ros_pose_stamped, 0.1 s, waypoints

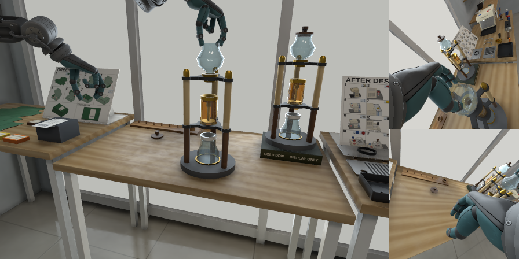R 323 -70 997, 0 0 -100, 42 91 0, 33, tips 15 23 124, 23 71 126, 6 71 126, -10 40 66. L 668 146 1169, 1 1 -100, -49 -87 -2, 48, tips 15 -15 124, 24 -77 125, 6 -78 125, -11 -43 56. Base. Camera 1059 -551 1146, -51 80 -32, 84 54 1
right_pose: {position: {x: 0.3234, y: -0.0703, z: 0.9967}, orientation: {x: 0.216, y: 0.976, z: 0.002, w: 0.001}}
right_gripper: {position: 0.0335}
right_thumb: {thumb_x: 0.0153, thumb_y: 0.0227, thumb_z: 0.1243}
right_index: {index_x: 0.0235, index_y: 0.0713, index_z: 0.1255}
right_middle: {middle_x: 0.0064, middle_y: 0.0711, middle_z: 0.1255}
right_ring: {ring_x: -0.0099, ring_y: 0.0401, ring_z: 0.0657}
left_pose: {position: {x: 0.6682, y: 0.1458, z: 1.1694}, orientation: {x: -0.967, y: 0.255, z: -0.004, w: 0.007}}
left_gripper: {position: 0.0477}
left_thumb: {thumb_x: 0.0147, thumb_y: -0.0146, thumb_z: 0.1245}
left_index: {index_x: 0.0242, index_y: -0.0771, index_z: 0.1254}
left_middle: {middle_x: 0.0057, middle_y: -0.0776, middle_z: 0.1252}
left_ring: {ring_x: -0.0107, ring_y: -0.0429, ring_z: 0.0555}
base: {forward: 0.0000, left: 0.0000, turn_left: 0.000}

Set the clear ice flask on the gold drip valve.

right_pose: {position: {x: 0.3233, y: -0.0700, z: 0.9969}, orientation: {x: 0.214, y: 0.977, z: 0.002, w: 0.002}}
right_thumb: {thumb_x: 0.0151, thumb_y: 0.0223, thumb_z: 0.1245}
right_index: {index_x: 0.0234, index_y: 0.0715, index_z: 0.1256}
right_middle: {middle_x: 0.0064, middle_y: 0.0714, middle_z: 0.1257}
right_ring: {ring_x: -0.0100, ring_y: 0.0406, ring_z: 0.0649}
left_pose: {position: {x: 0.6685, y: 0.1451, z: 1.1657}, orientation: {x: -0.967, y: 0.255, z: -0.006, w: 0.012}}
left_gripper: {position: 0.0340}
left_thumb: {thumb_x: 0.0175, thumb_y: -0.0448, thumb_z: 0.1174}
left_index: {index_x: 0.0225, index_y: -0.0621, index_z: 0.1224}
left_middle: {middle_x: 0.0060, middle_y: -0.0630, middle_z: 0.1212}
left_ring: {ring_x: -0.0108, ring_y: -0.0429, ring_z: 0.0554}
base: {forward: -0.0004, left: -0.0003, turn_left: 0.001}
